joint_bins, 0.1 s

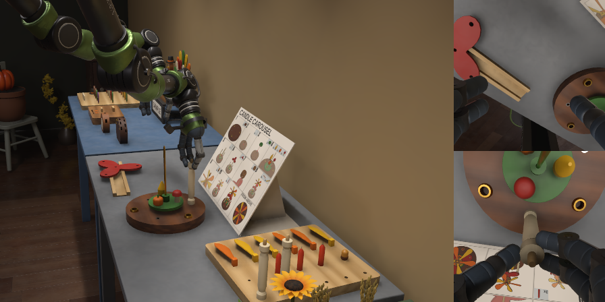R joints -23 29 52 -31 -106 -53, 570 -70 164, 1 0 -100, 27 96 0, 13, tips 0 -15 144, 12 14 145, -12 15 146. L joints 4 39 49 41 -95 92, 665 191 249, -13 -3 -99, 5 -100 3, 75, tips 0 47 145, 12 -46 147, -12 -45 147. Torso joints 826. Base. Camera -458 -1070 685, 72 61 -32, 65 -76 3

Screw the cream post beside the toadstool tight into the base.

128 129 126 129 127 130 26 128 128 128 128 128 128 128 128 128 128 128 128 128 128 128 153 128 128 128 128 128 128 128 128 128 128 128 128 128
